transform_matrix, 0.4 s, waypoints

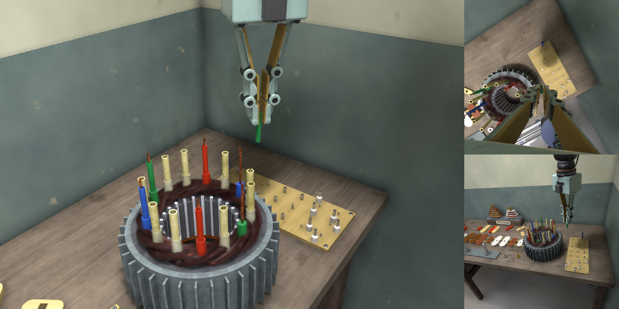R 828 -212 259, 2 -1 -100, -62 -78 0, 9. Camera 467 335 565, 52 -67 -52, -79 -61 -1
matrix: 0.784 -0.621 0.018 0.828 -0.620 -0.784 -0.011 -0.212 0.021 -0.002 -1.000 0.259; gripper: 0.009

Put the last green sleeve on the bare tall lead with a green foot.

matrix: 0.555 -0.832 0.000 0.766 -0.832 -0.555 0.000 -0.090 0.000 0.000 -1.000 0.323
